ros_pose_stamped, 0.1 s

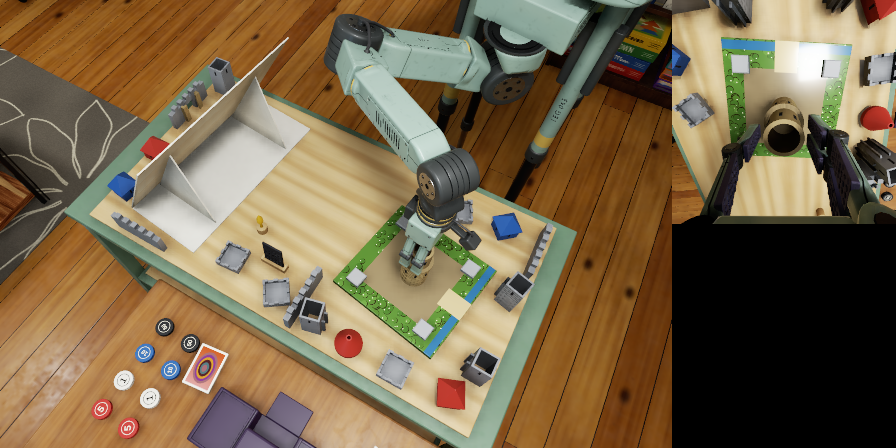R 669 88 141, 0 0 -100, 100 -1 0, 59. Base. Camera 1086 207 985, -38 -29 -88, -61 79 0
pose: {position: {x: 0.6695, y: 0.0885, z: 0.1407}, orientation: {x: 0.710, y: 0.705, z: -0.001, w: 0.002}}
gripper: {position: 0.0591}
base: {forward: 0.0000, left: 0.0000, turn_left: 0.000}

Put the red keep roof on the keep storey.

pose: {position: {x: 0.6711, y: 0.0879, z: 0.1711}, orientation: {x: 0.710, y: 0.705, z: -0.001, w: 0.002}}
base: {forward: -0.0001, left: -0.0001, turn_left: 0.000}
